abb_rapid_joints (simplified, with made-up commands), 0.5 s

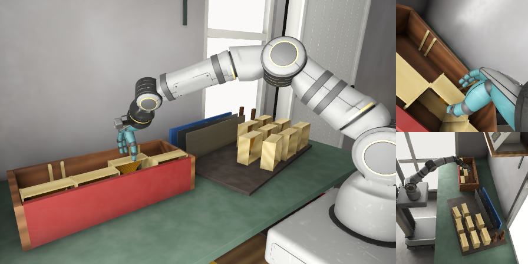R joints -12 49 34 69 -64 47 66, 597 281 138, 1 0 -100, 100 0 1, 54, tips 12 7 105, 20 73 105, 6 73 106. Torso joints 586. Base. Camera -76 569 428, 74 -60 -30, -62 -78 2
MoveAbsJ [-11.6,49.2,34.1,69.4,-63.8,47.0,65.9], v10, fine, tool0;
g_MoveTo 54.0;
Set_thumb [12.3,6.6,104.6];
Set_index [19.6,73.0,105.0];
Set_middle [5.9,73.4,105.7];
Set_torso [585.6];
Set_base [0.0,0.0,0.0];

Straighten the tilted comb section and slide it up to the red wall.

MoveAbsJ [-12.1,50.1,32.9,70.2,-64.9,45.4,67.7], v30, fine, tool0;
g_MoveTo 53.8;
Set_thumb [12.4,6.7,104.6];
Set_middle [5.8,72.8,105.0];
